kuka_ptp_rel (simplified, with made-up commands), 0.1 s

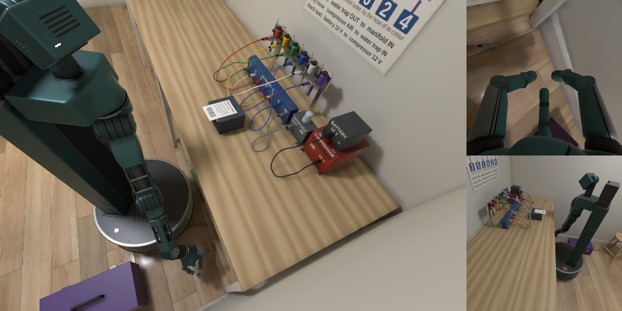R joints 60 19 33 46 -53 12, 360 -335 190, 37 -47 -80, -44 -85 30, 30, tips 0 -23 152, 20 12 153, -21 12 153. Torso joints 261. Base. Camera 441 -419 1432, 3 55 -84, 99 9 9

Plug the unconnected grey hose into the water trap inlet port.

PTP_REL {A1 -0.03, A2 -0.17, A3 0.23, A4 -0.01, A5 -0.01, A6 0.05}
GRIP(30.7)
SET_torso({t1 -8.4})
